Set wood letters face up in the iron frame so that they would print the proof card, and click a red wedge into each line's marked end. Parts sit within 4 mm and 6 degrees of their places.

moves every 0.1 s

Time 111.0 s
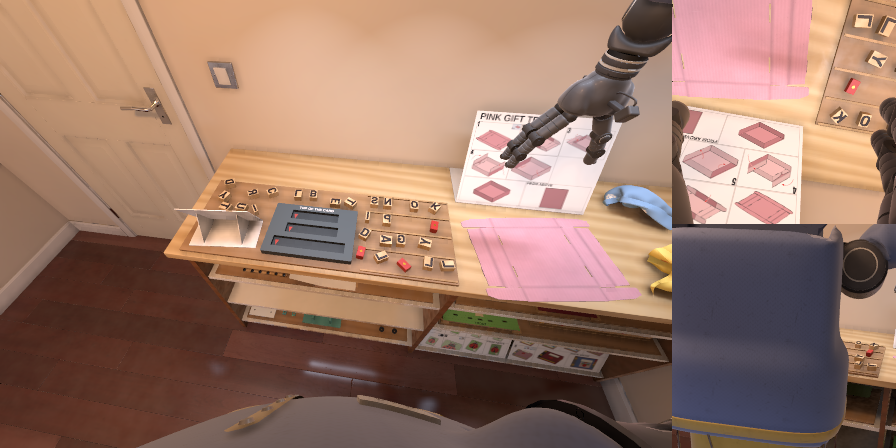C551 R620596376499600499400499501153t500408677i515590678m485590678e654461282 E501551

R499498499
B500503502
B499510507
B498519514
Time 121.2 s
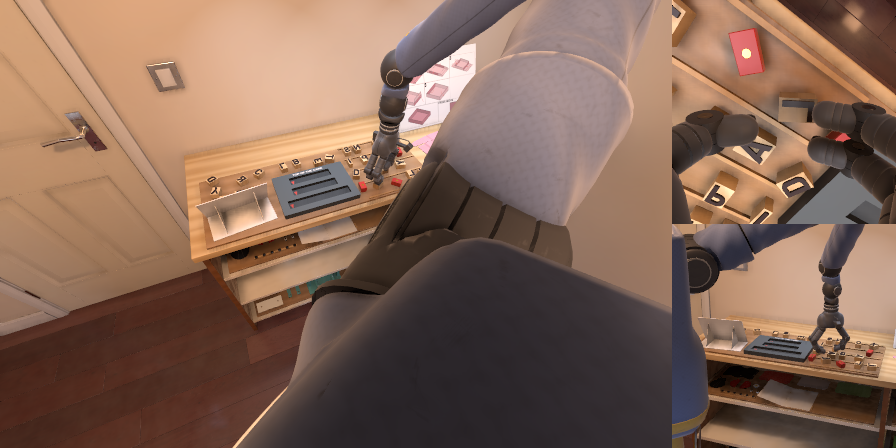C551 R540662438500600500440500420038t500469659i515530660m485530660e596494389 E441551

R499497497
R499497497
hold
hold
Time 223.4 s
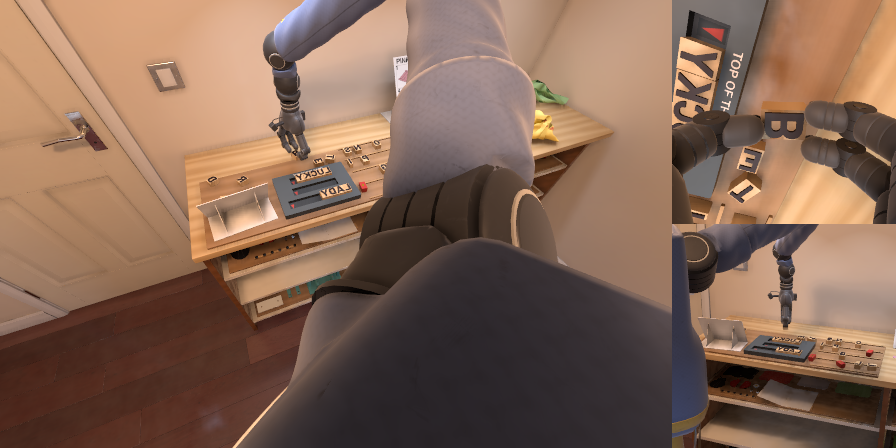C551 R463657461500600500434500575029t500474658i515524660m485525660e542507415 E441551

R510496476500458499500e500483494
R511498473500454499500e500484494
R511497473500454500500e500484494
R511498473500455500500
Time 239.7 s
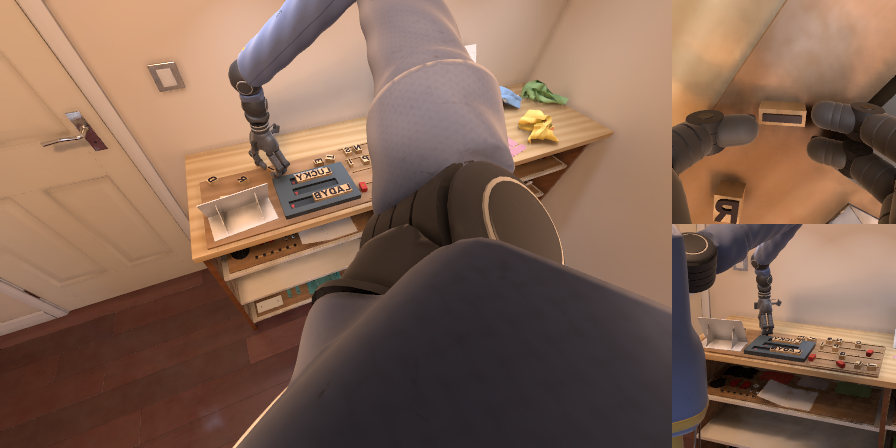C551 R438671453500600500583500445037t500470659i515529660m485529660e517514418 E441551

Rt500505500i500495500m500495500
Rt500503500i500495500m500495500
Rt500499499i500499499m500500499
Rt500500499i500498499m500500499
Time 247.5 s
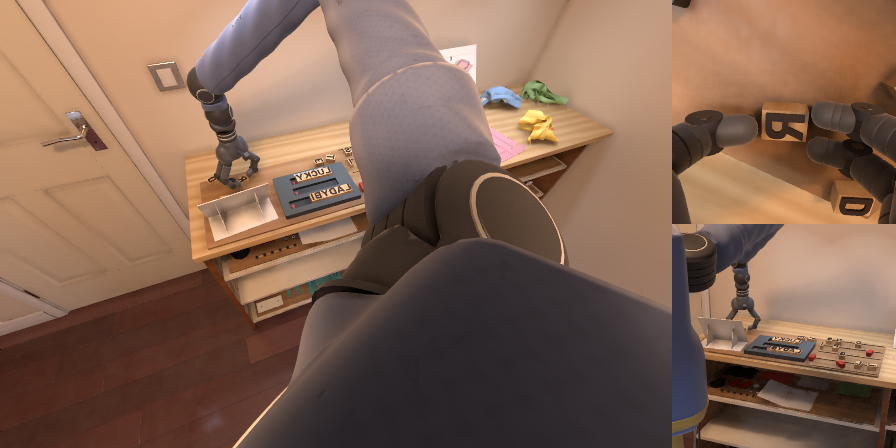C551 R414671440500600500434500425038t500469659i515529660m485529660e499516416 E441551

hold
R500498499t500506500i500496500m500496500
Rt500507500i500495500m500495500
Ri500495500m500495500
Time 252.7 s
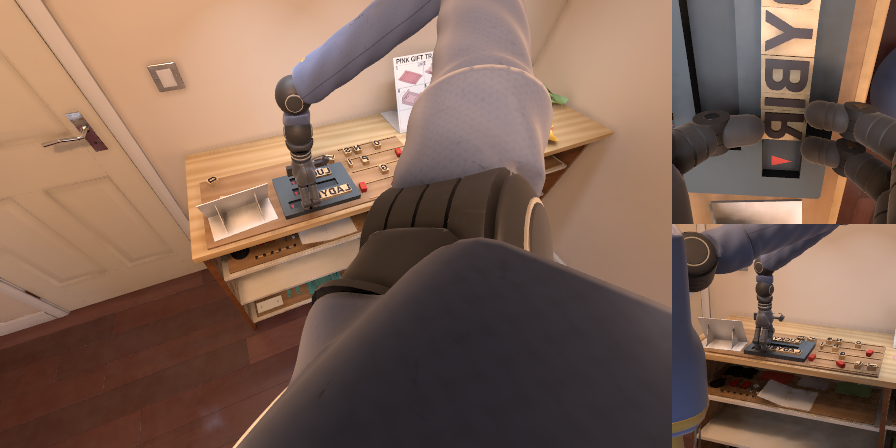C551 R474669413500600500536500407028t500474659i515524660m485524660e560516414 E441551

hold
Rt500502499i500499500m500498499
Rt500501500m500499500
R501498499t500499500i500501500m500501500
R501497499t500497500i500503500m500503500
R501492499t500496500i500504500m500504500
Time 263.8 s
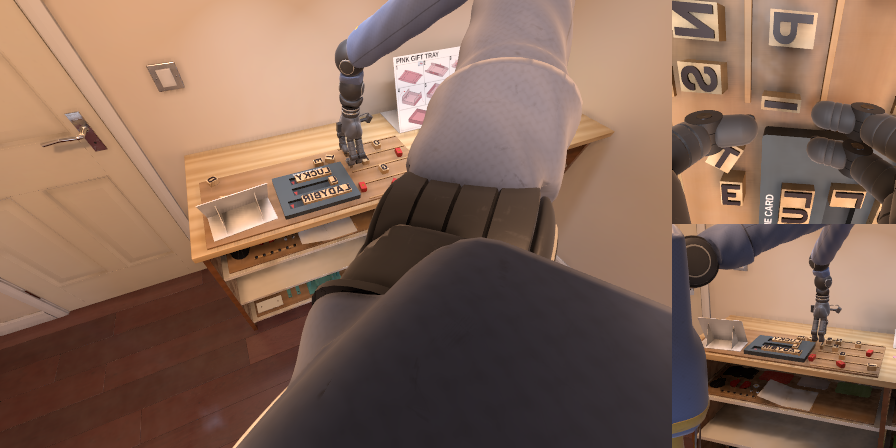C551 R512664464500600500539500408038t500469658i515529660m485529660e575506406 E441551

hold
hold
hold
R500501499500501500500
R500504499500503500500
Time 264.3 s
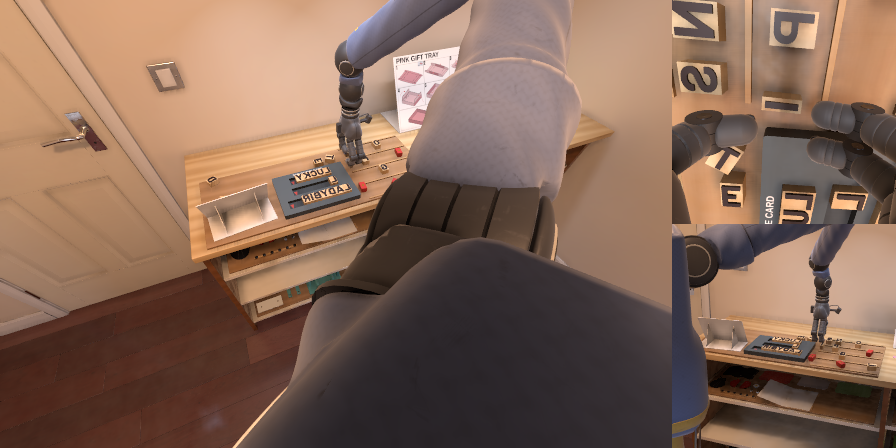C551 R511665464500600500539500408038t500469658i515529660m485529660e575507406 E441551

R500509500500504500500
R500512500500503500500
R501511500
R501507499
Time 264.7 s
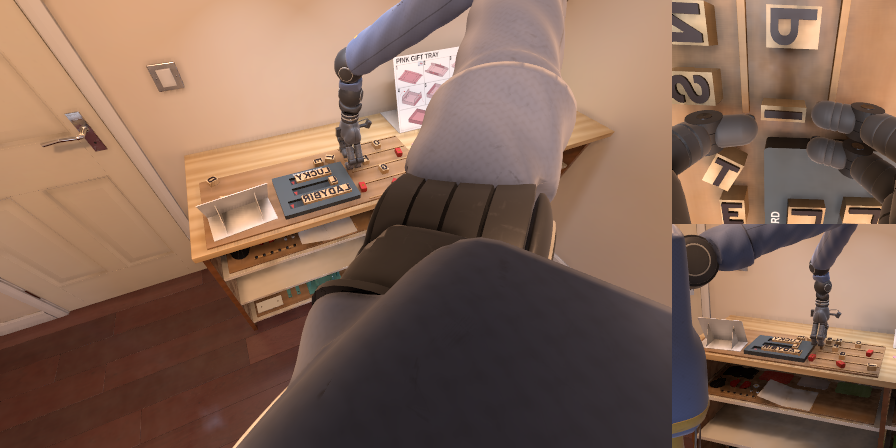C551 R511670464500600500535500406038t500469658i515529660m485529660e575512408 E441551

R500502498
hold
hold
Rt500506500i500495500m500495500
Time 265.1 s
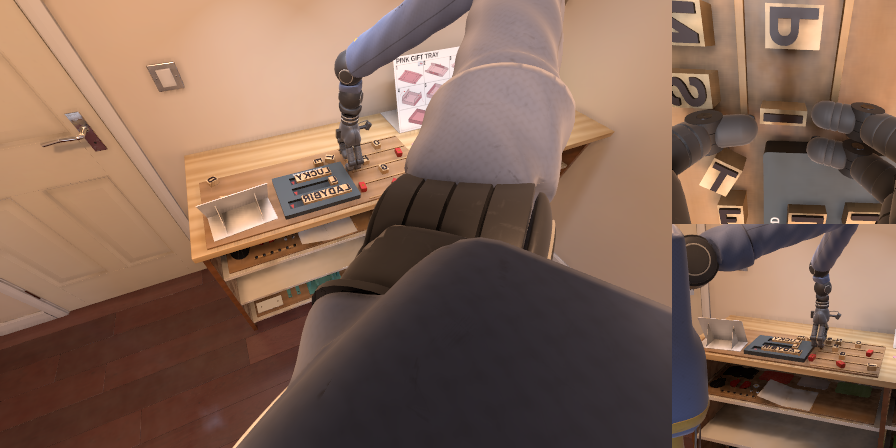C551 R511671464500600500535500406038t500469658i515529660m485529660e575513408 E441551

hold
Ri500495500
Rt500503500i500495500m500495500
Rt500499499i500499499m500501500
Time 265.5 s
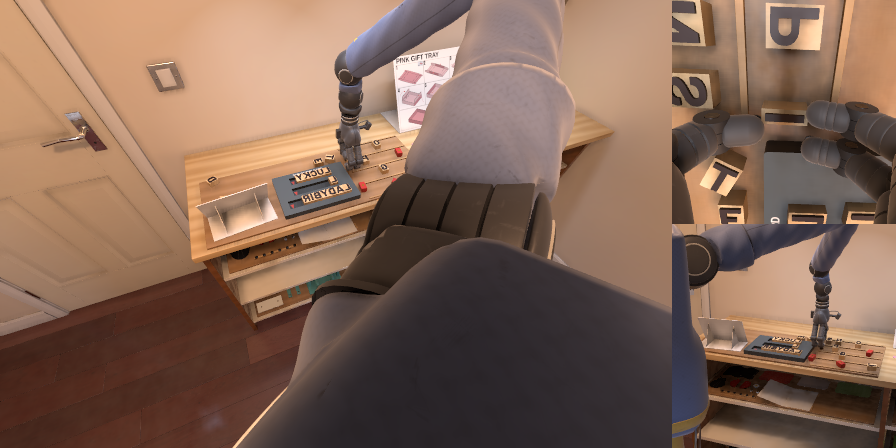C551 R511671464500600500535500406029t500474659i515525661m485524660e575513408 E441551

Rt500500499i500498499m500500499
Rm500501500
Rt500502500i500498500m500498500
hold
hold
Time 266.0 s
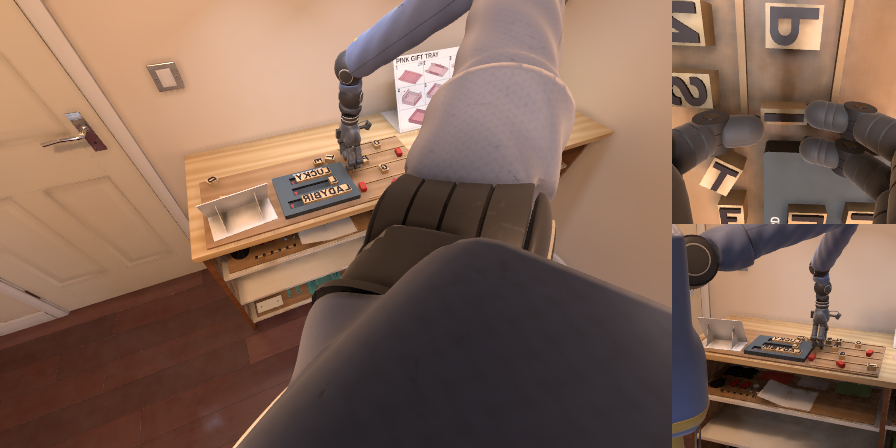C551 R511671464500600500535500406028t500473658i515524660m485523659e575512408 E441551

Rt500502499i500497499m500499500
R501496498m500499500
R501492498500500501500
R500482498t500502499
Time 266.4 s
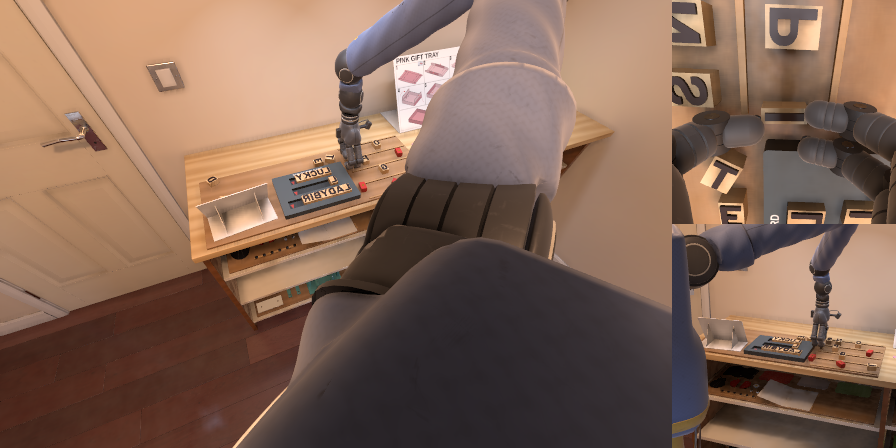C551 R511670464500600500535500406027t500474658i515524660m485522659e575511407 E441551

R499470497
R494466491
R488473481
R480484470
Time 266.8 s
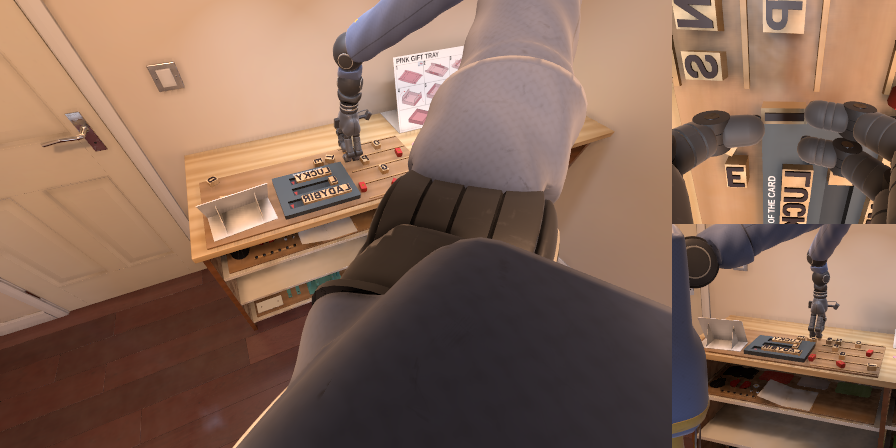C551 R509658461499600500535500406027t500474658i515524660m485522659e576503404 E441551

R472493460500499500500
R467498454e493503504
R466499452
R471501459499499500500
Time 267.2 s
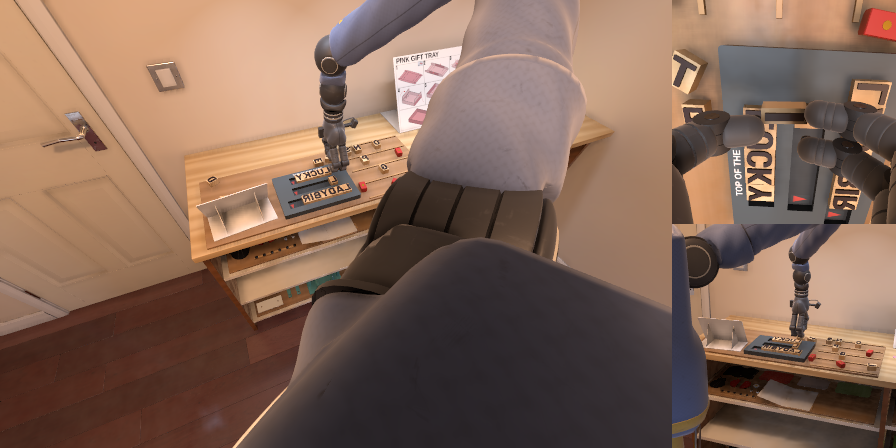C551 R496657443500600501536501407027t500474658i515524660m485522659e574502405 E441551

R478505468
R487510479
R494515490
R498515497
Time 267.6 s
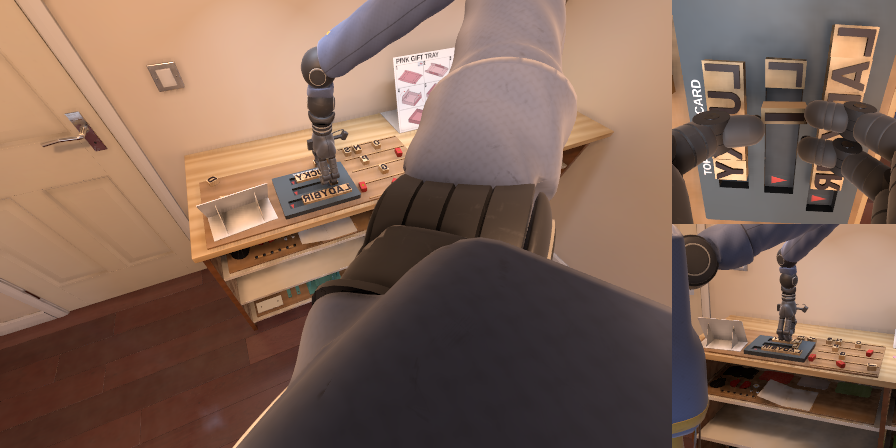C551 R489661434500600500536500407027t500474658i515524660m485522659e571506408 E441551

R500510499
R500504498
hold
hold
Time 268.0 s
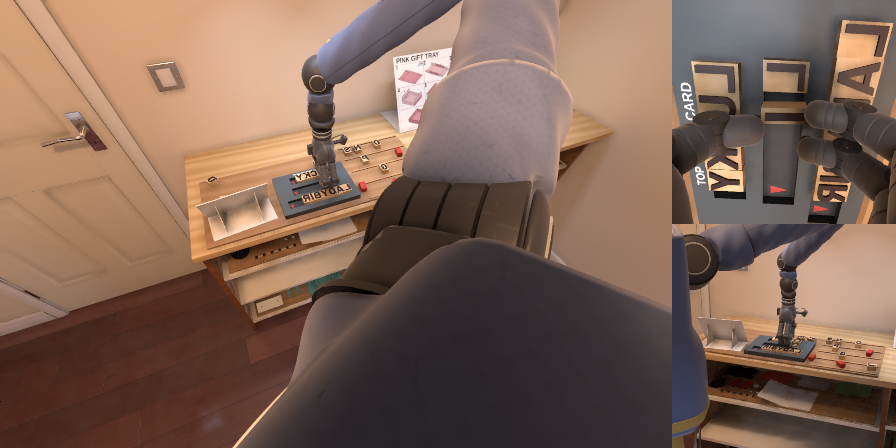C551 R489665433500600500536500407027t500474658i515524660m485522659e570509408 E441551

hold
hold
R501499500501501498500
R501499500502503494500
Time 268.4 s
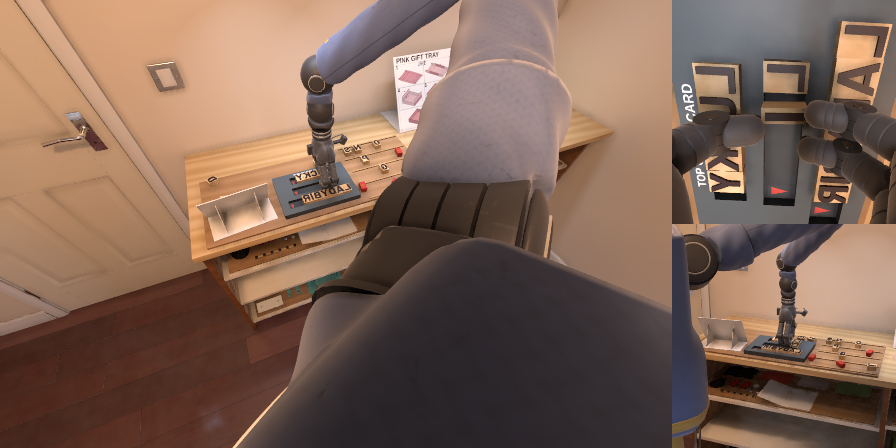C551 R489665434502600501535500406027t500474658i515524660m485522659e569509409 E441551

R502500500502504493500
R502501500
R503502500
R503503500
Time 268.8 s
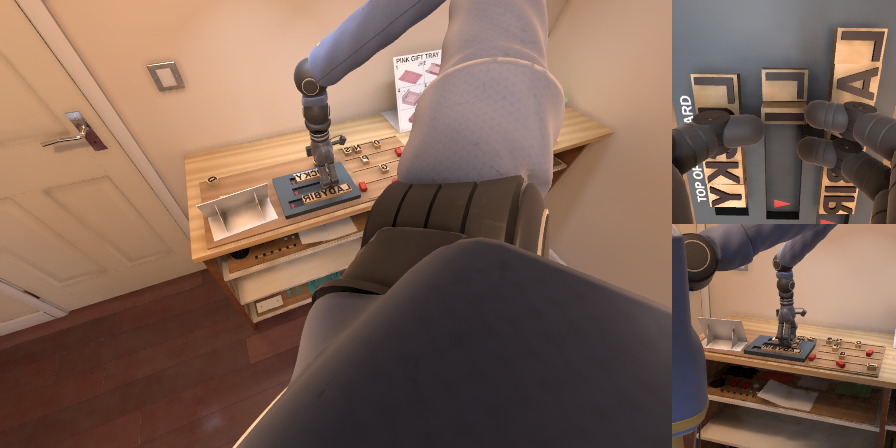C551 R491666434507600502533499405027t500474658i515524660m485522659e564508410 E441551

R501503499
R500502499
R500501499
R501500499
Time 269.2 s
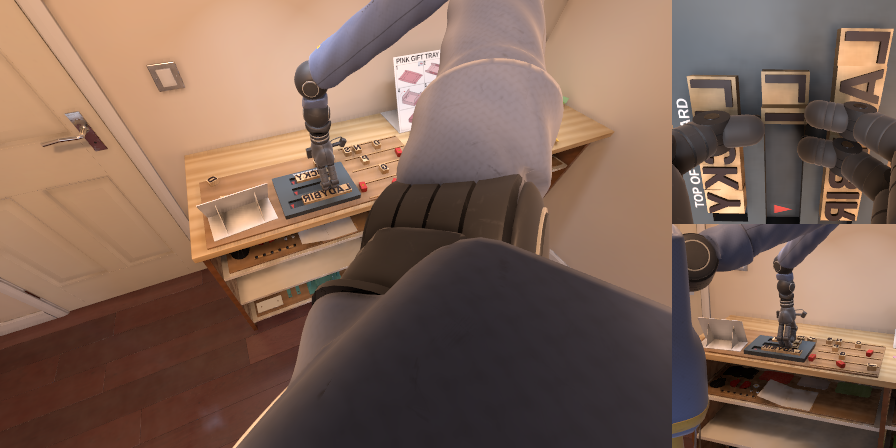C551 R490668434507600502533499405027t500474658i515524660m485522659e564509411 E441551

R502500499
hold
hold
hold
Rt500501500i500498500
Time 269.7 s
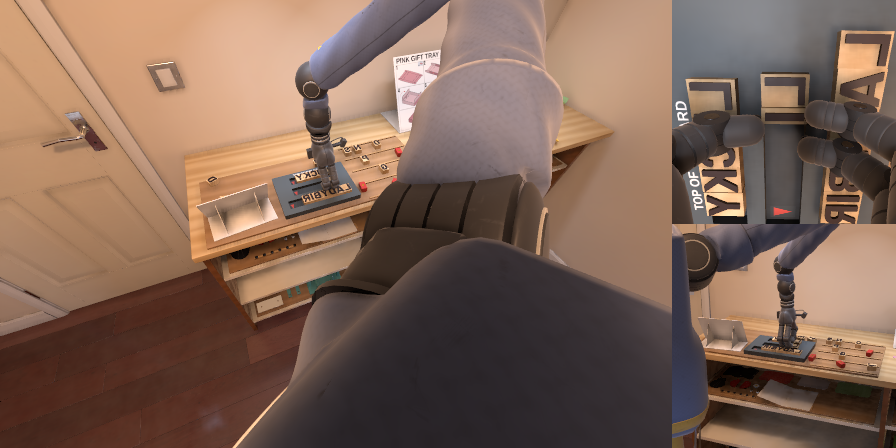C551 R491668435507600502533499405027t500474658i515524660m485522659e564509411 E441551

Rt500501500i500499500
Rt500498500i500502500m500502500
Rt500497500i500503500m500503500
Rt500495500i500505500m500505500
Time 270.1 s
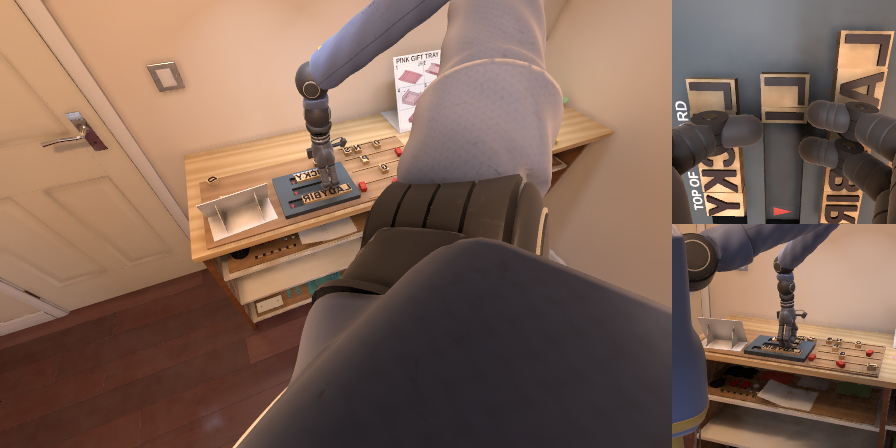C551 R491668435507600502533499405031t500472658i515526661m485524659e564509411 E441551

Rt500495501
Rm500503500
R500499499t500496501
Rt500497500
Rt500497500
hold
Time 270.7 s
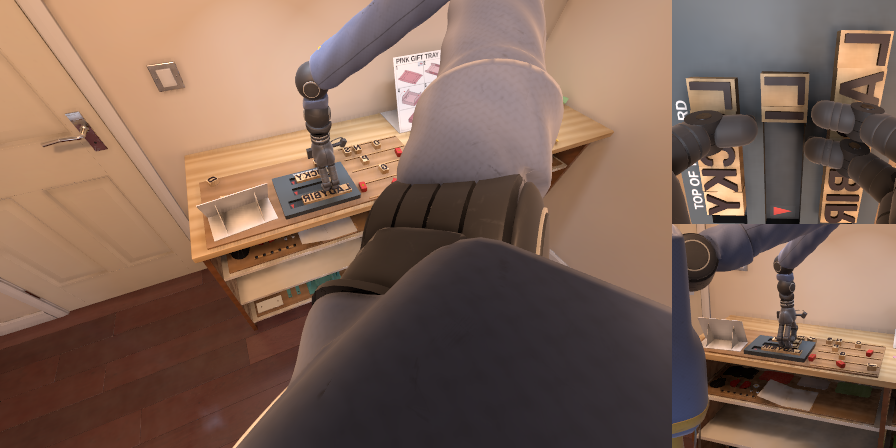C551 R491668435507600502533500405038t500468657i515529661m485527659e564509411 E441551

R500498499
R501494499t500498501
R501487500500499500500
R501480507499493500500t500501500m500502500
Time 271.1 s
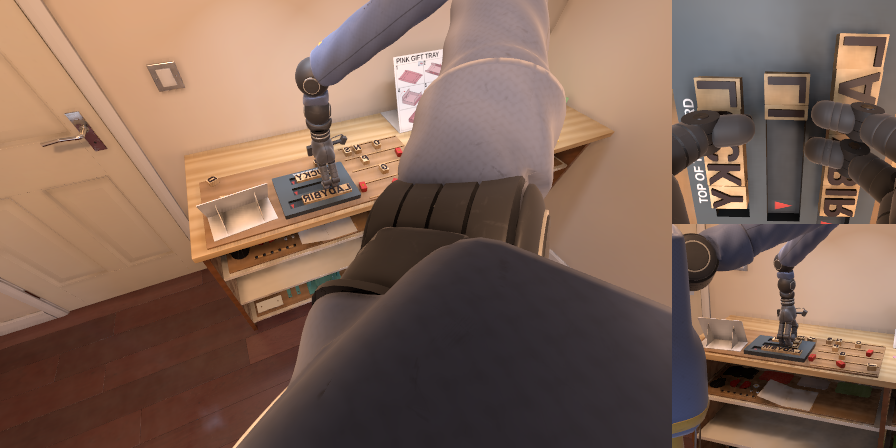C551 R491665435507600502535499406040t500466658i515529661m485527659e565508410 E441551

R503476519498483501500t500502500
R504480531498473501500
R505489541498464501500m500501501
R506496547498460501500e479490503
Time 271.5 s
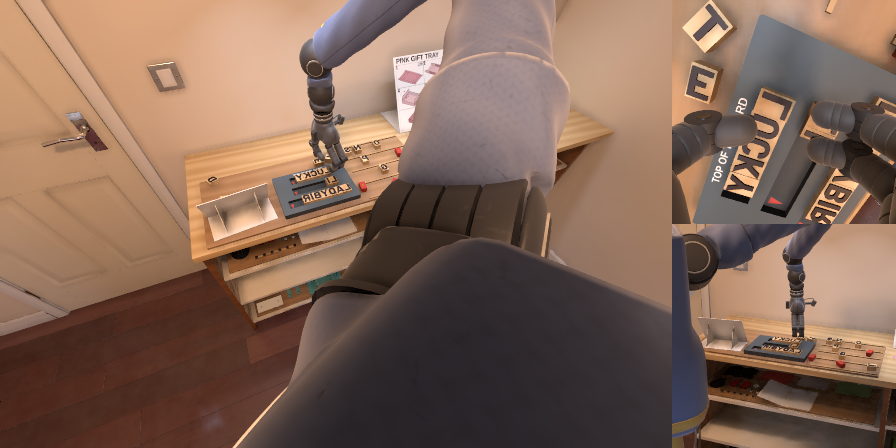C551 R492659450504600500571497430039t500468658i515530661m485529660e563501408 E441551

R506499549498458501500
R506500548499458502500
R505504541500464503500
R504509531501473503500
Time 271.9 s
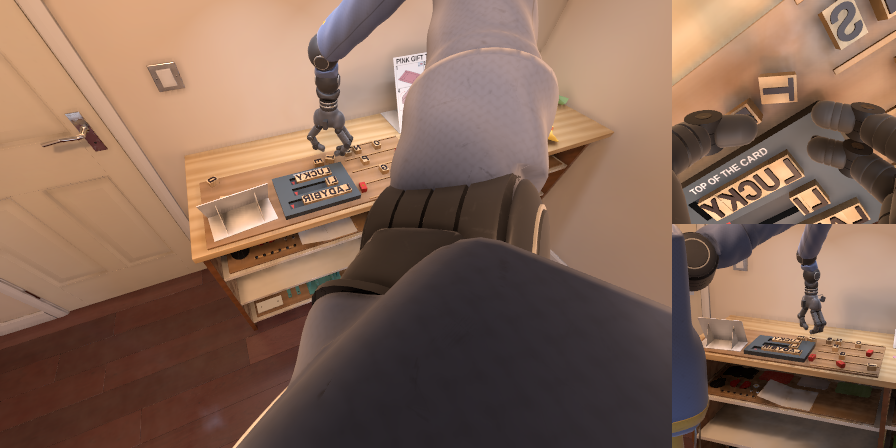C551 R495661469501600499598499478039t500468658i515530661m485530660e553498410 E441551

R504511517501484502500
R502509506501493501500
R500504499
R500500498
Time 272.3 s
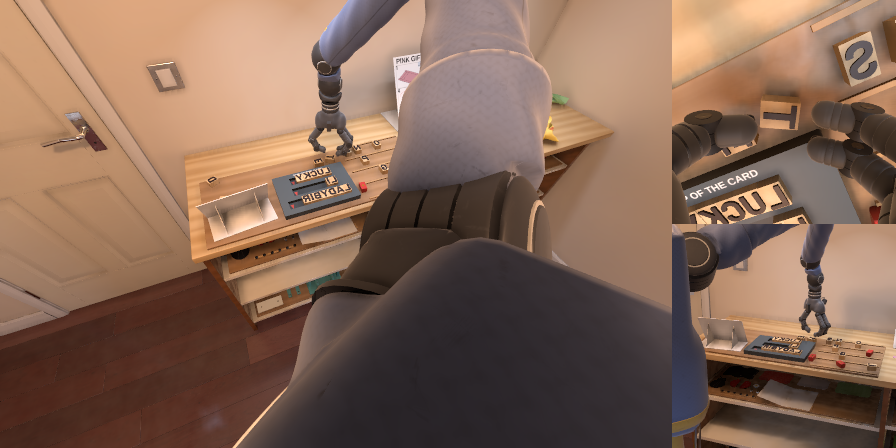C551 R495665473500600500599500488039t500468658i515530661m485530660e550501411 E441551

hold
hold
R500501498
R499505497500501500500
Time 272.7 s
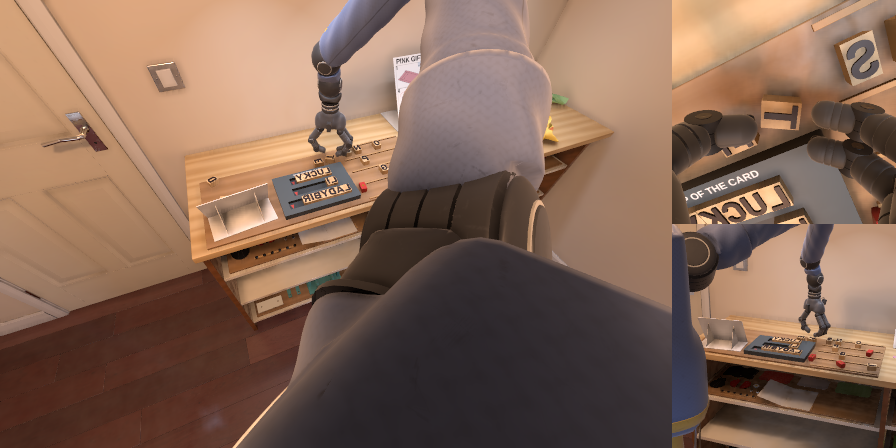C551 R495665473500600500599500488039t500468658i515530661m485530660e550501411 E441551

R499509497
R498512498500501500500
R499511498
R500507498501501500500
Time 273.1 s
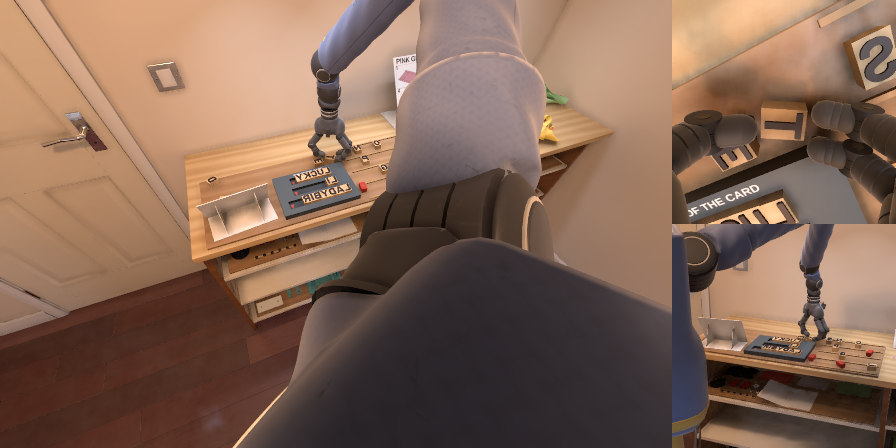C551 R494671472500600500599500487039t500468658i515530661m485530660e548504413 E441551

hold
hold
hold
Rt500505501i500495500m500495500
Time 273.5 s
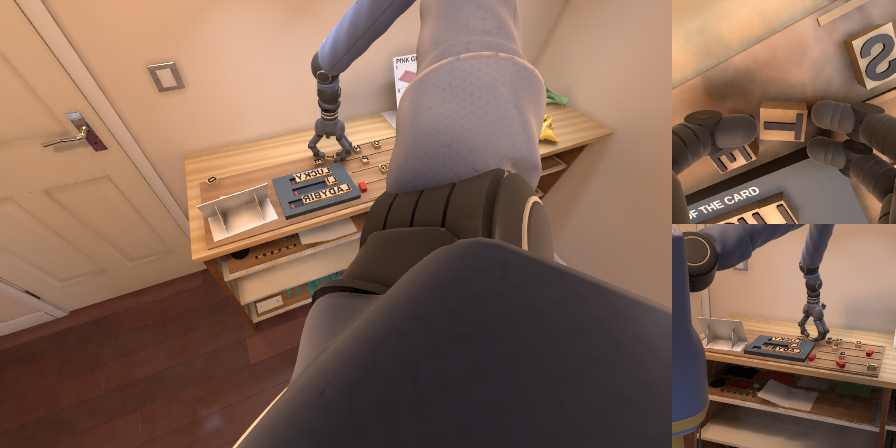C551 R494671472500600500599500486039t500469658i515529661m485529660e548505413 E441551

hold
Rt500505500i500494499m500495499
Rt500503500i500494500m500495500
Rt500499499i500499499m500499499
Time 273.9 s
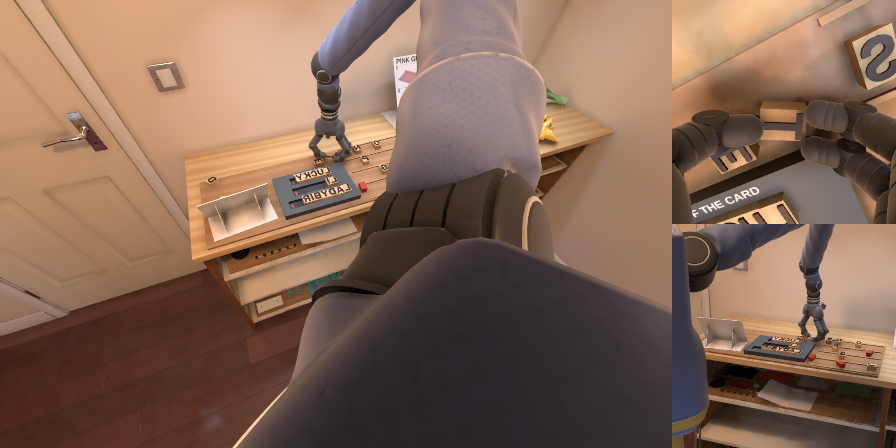C551 R494671472500600500599500486030t500473659i515524660m485525660e548505413 E441551

Rt500501498i500498499m500498499
hold
Rt500503499i500498499m500498500
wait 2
R500493498
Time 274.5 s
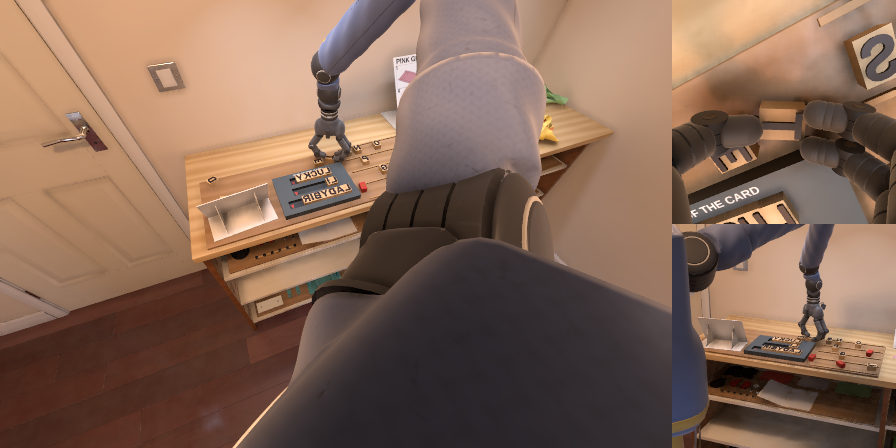C551 R494671472500600500599500486029t500473658i515524660m485524660e548505413 E441551

R501486498t500503499i500498500
R500473498500503501500m500497499
R500465496500508501500
R500470492499519500500
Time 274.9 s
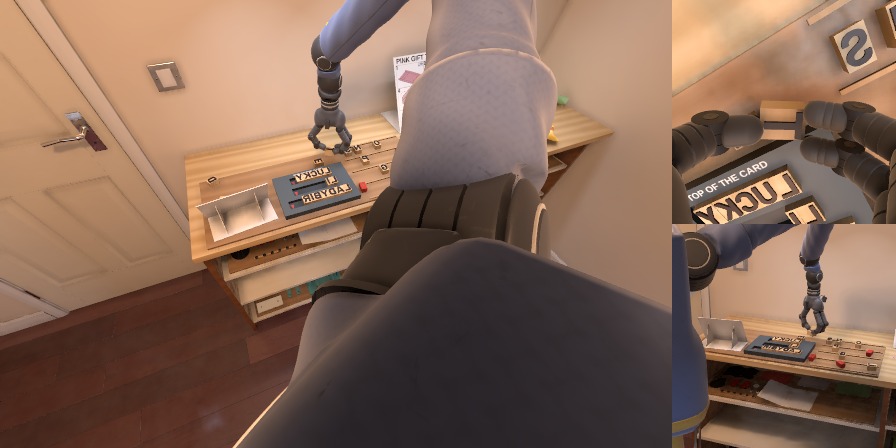C551 R494660471499600501597501477029t500473658i515524660m485524660e553500410 E441551

R499482488499530500500
R498492487499538500500
R497497485499543500500
R498499484499545500500
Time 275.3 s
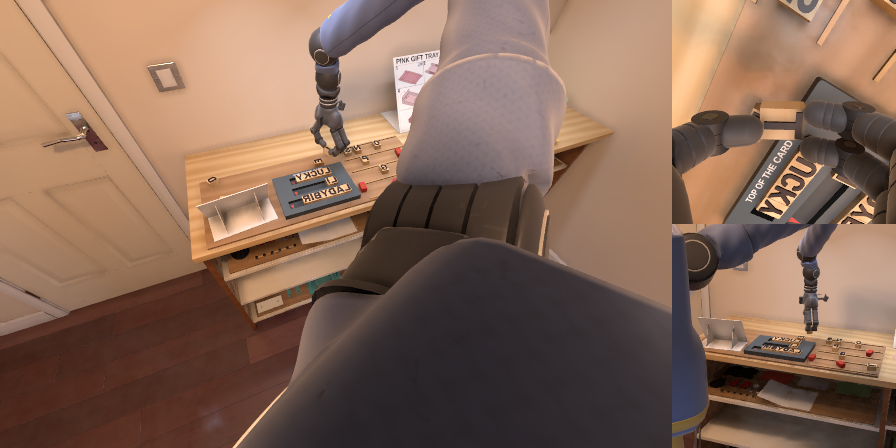C551 R493657466499600500569500428028t500473658i515523660m485524660e562503409 E441551

R498498483500546500500
R497497483500547500500
R497497484499546500500
R498498483499546500500
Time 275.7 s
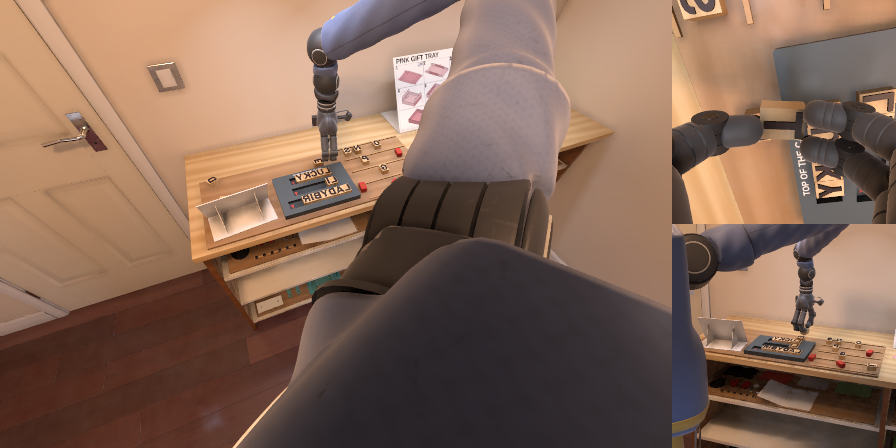C551 R491657459499600500507500400028t500473658i515524660m485524660e571512409 E441551

R498499483499546500500
R498499483499546500500
R498498484500546500500
R497498483500547500500
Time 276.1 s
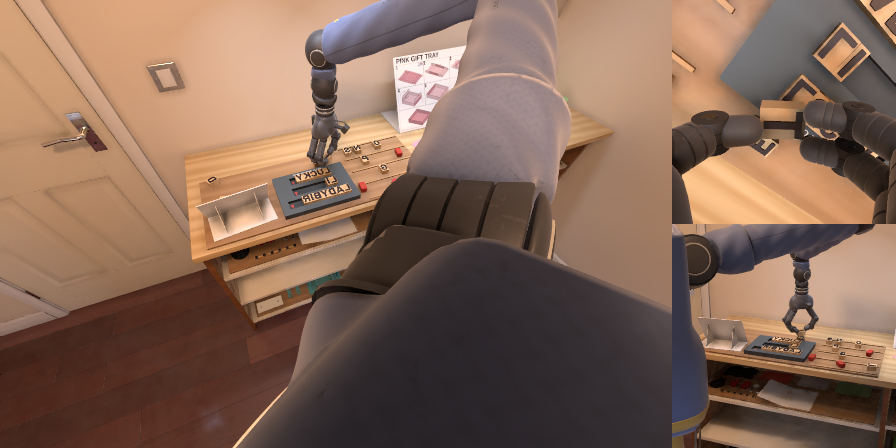C551 R490657453499600500442500419028t500473658i515524660m485524660e578522409 E441551

R497498483499547500500
R498498483499546500500
R498498483499545500500
R498498483500546500500
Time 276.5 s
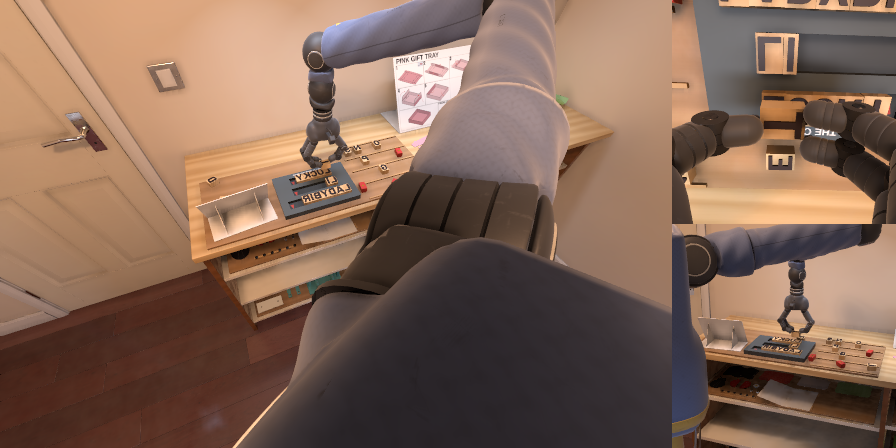C551 R489657446500600500403500474028t500473658i515524660m485524660e583531409 E441551

R498498484500547500500
R498499483499546501500
R498499484499545501500e505514499
R498499484500544500500e499493500
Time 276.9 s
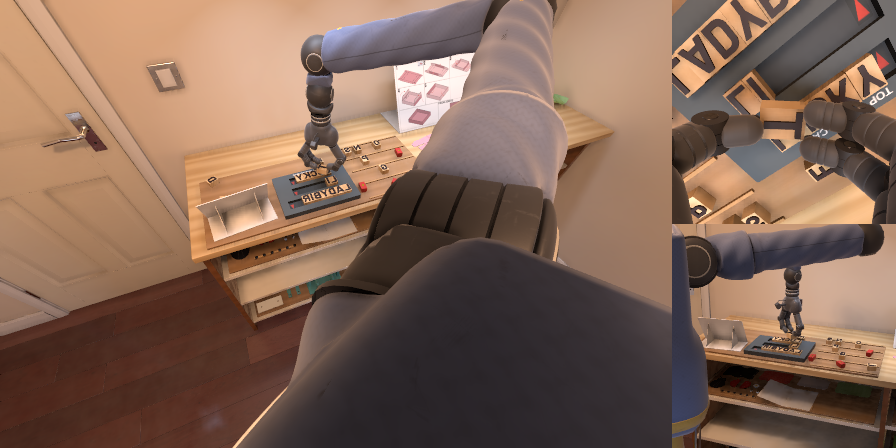C551 R487657440499600500409499541028t500473658i515524660m485524660e586539408 E441551

R498498484500543500500e498489500
R497499484499542500500e494484501
R498501485499541501500e489475501
R498505488500533501500e492484501
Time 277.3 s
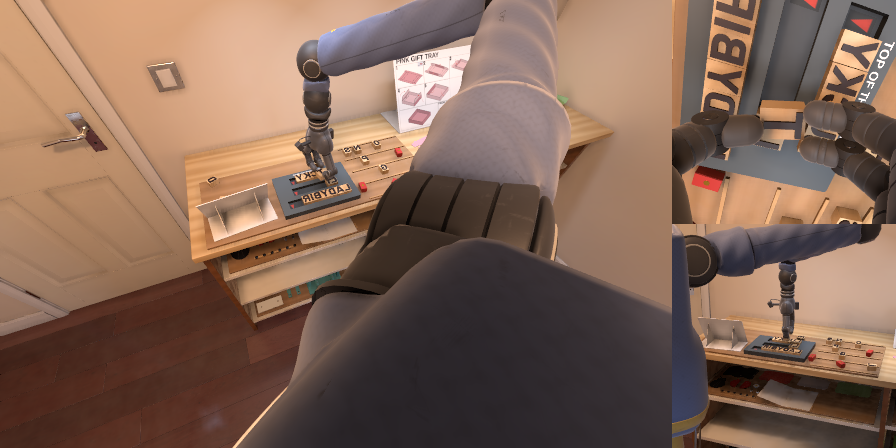C551 R487658434500600500449500586028t500473658i515524660m485524660e583529409 E441551

R499510491500522501500
R500514495499512501500
R500513498
R500508499
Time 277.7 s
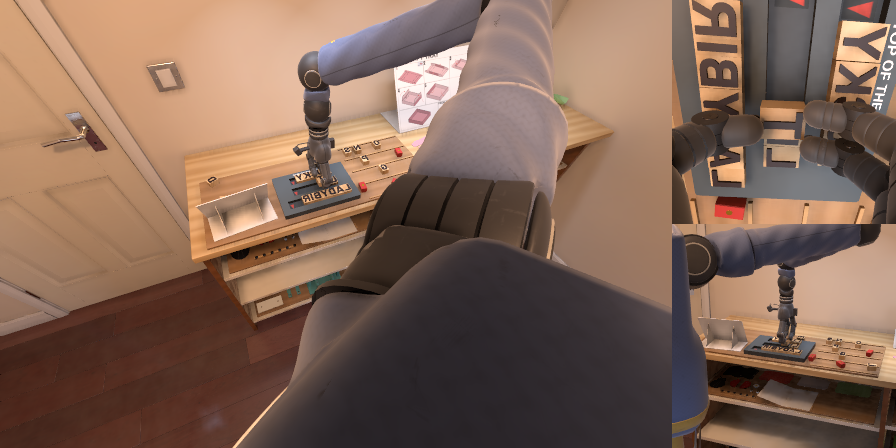C551 R486664432500600499462501593028t500473658i515524660m485524660e582531409 E441551

R499503499
R499500498
R500499498
R501499499501501500500
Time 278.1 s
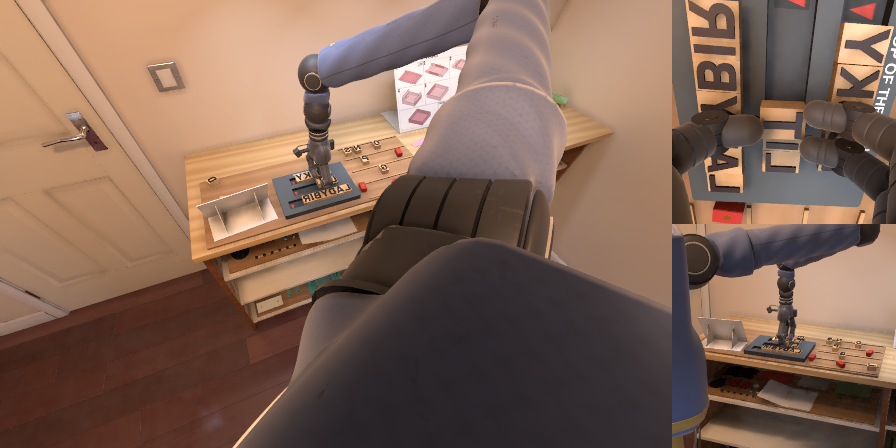C551 R486665432500600499462500593028t500473658i515524660m485524660e581532410 E441551

R501498499
R500498498500500500500
hold
hold
R501498499
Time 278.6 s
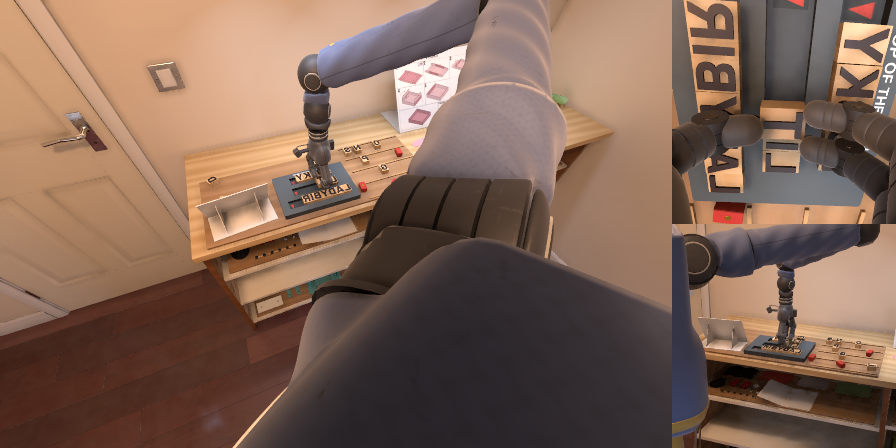C551 R486665432500600500463500593028t500473658i515524660m485524660e581531410 E441551

R502498500501500501500e506503498
R503498500502501503500i500497499m500496498e511502495
R504498500502501504500
R504499500e510502496
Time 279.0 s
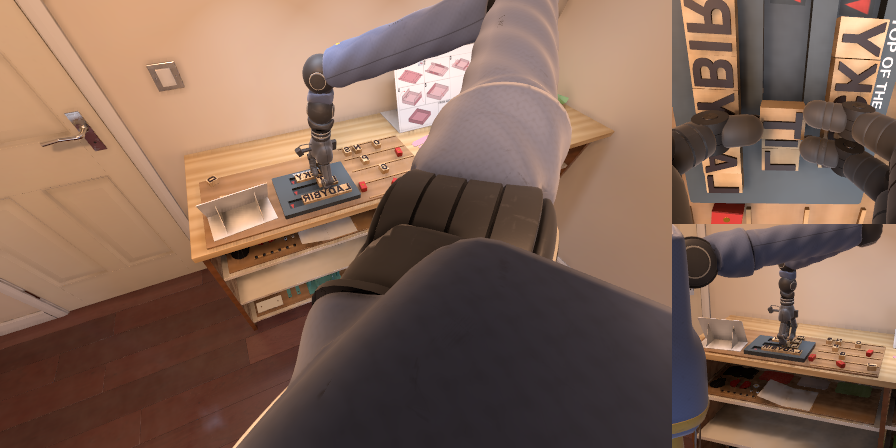C551 R487665433497600501464498593028t500473658i515523660m485524660e585530408 E441551

R504499500501500501500e505502498
R503501499
R502503499
R501503499
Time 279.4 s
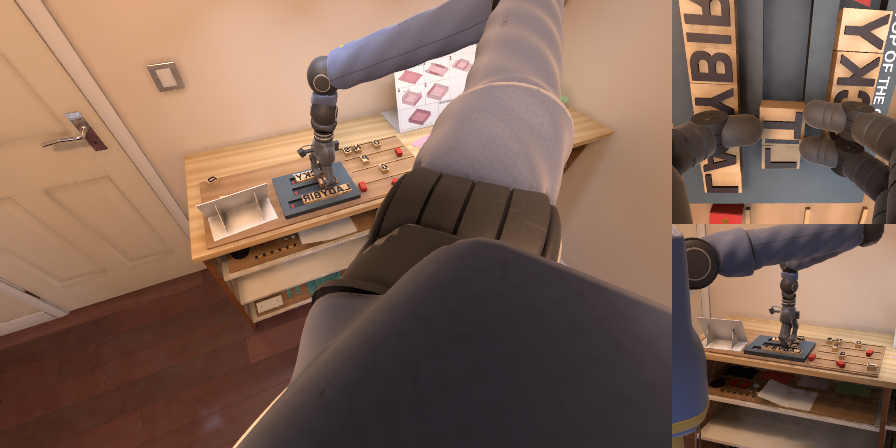C551 R488666433496600502464496593028t500473659i515523660m485523660e586531407 E441551

R501502499
R501501499
R501500499
R501500499
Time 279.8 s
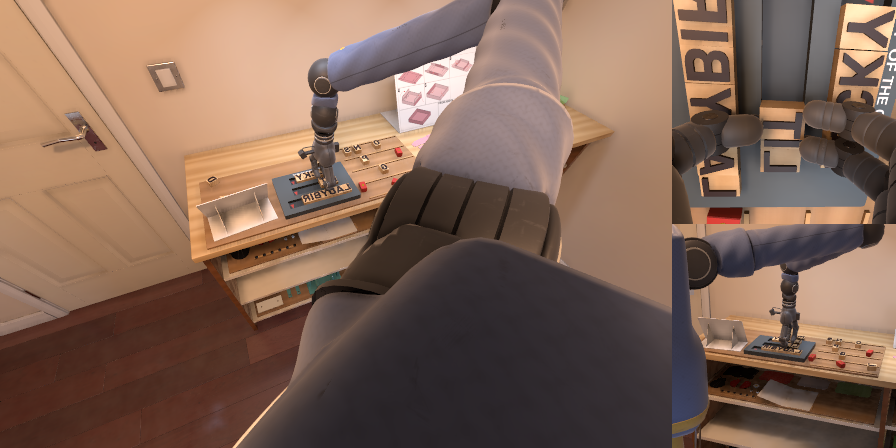C551 R488667434495600502464496593028t500473659i515523660m485523660e586532407 E441551

hold
hold
hold
Rt500502500i500499500m500498500
Rt500501500i500500501m500500501
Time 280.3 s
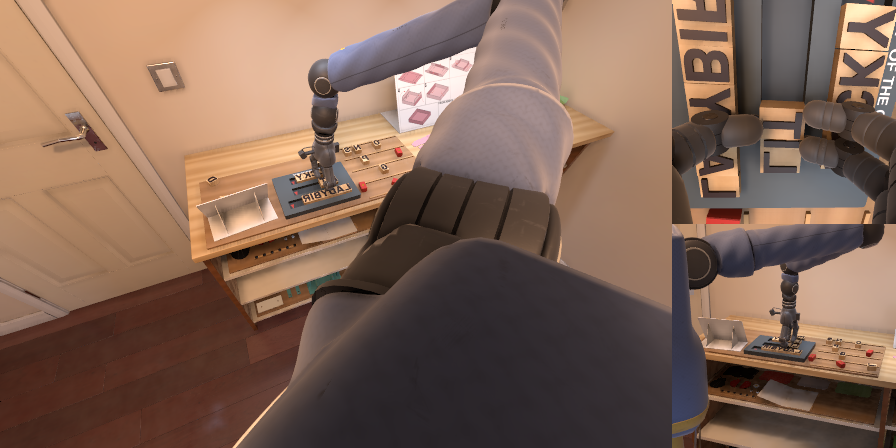C551 R488667434495600502464496593028t500472659i515523660m485523660e586532408 E441551

Rt500498500i500502500m500502500
Rt500497500i500503500m500503500
Rt500495500i500505500m500505500
Rt500496500i500504500m500504500
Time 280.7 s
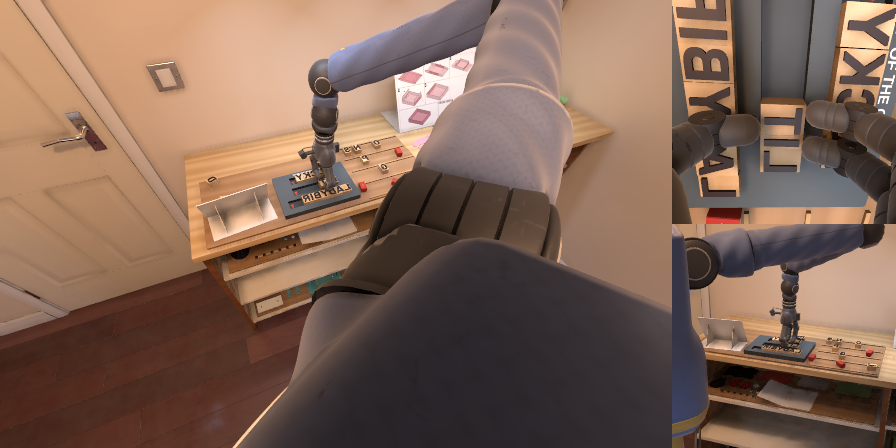C551 R488667434495600502464496593034t500470659i515526661m485526660e586532407 E441551

Rt500496500
R501499498t500497500
hold
hold
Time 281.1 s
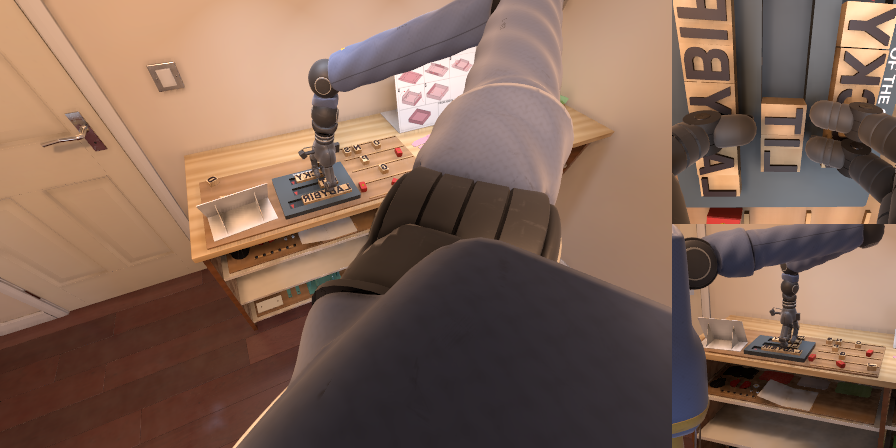C551 R488667434496600502464496593039t500467658i515528661m485529660e586532407 E441551

Rt500498501
R500497499
R499494499t500498501
R498488498500499500500
R495485497500498500500t500502500i500501500m500501500
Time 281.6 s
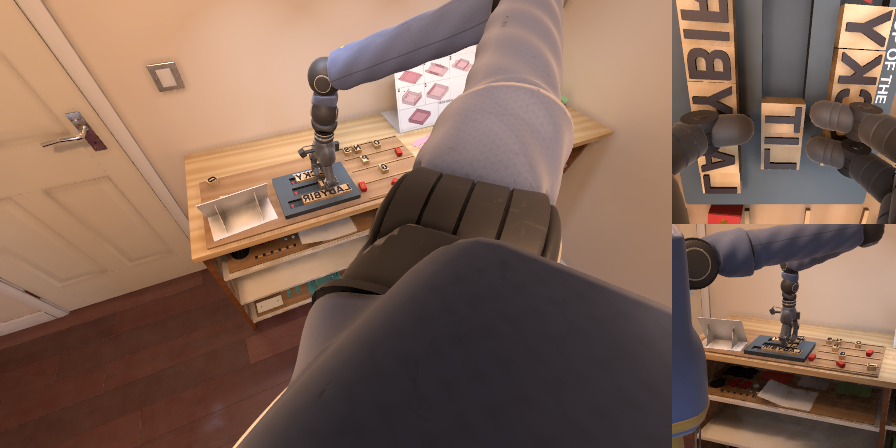C551 R488665433496600502463497593041t500466659i515528661m485529660e586530407 E441551

R491485497500496500500t500503500
R488488497500494499500e499522504
R489489497500494499500e498521504
R489489496500495499500e493501504
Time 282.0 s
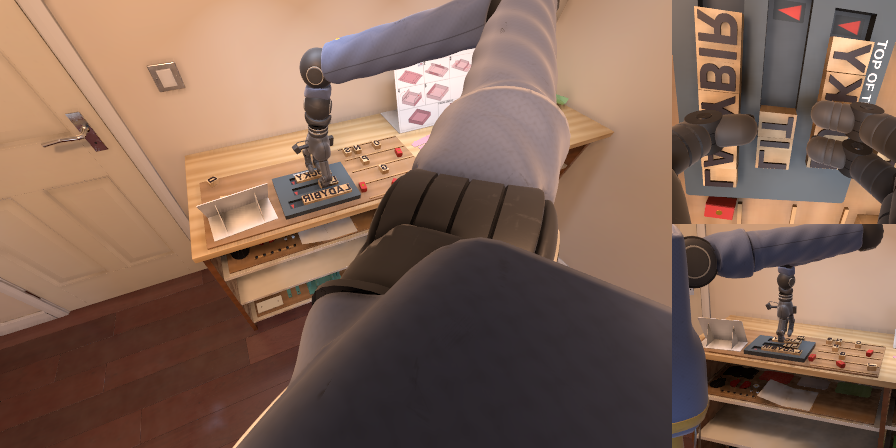C551 R484661433496600501456497590039t500468659i515529661m485529660e585535408 E441551

R488488496501494499500e483480505
R486490495501493499500e479471505
R482494494500492500500e475475506
R479496495499491500500e473481507
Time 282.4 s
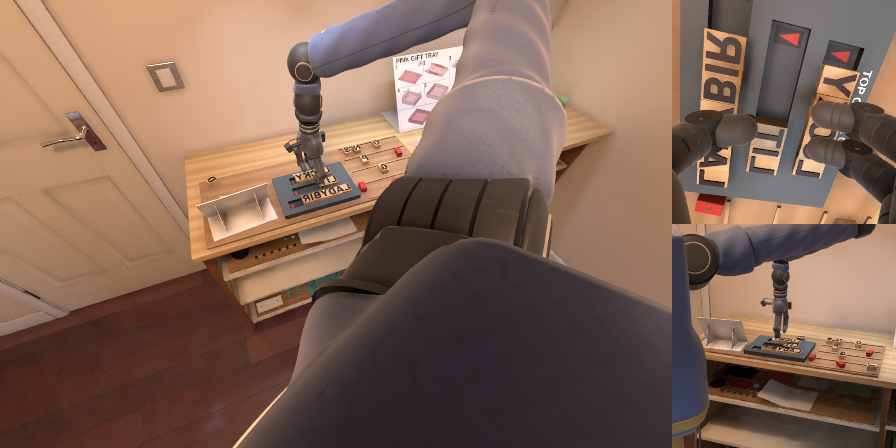C551 R478657431497600502448497585039t500468659i515529661m485529660e576524411 E441551

R479498495500490500500
R480498495500490500500
R481497494500490500500
R477497493500489500500
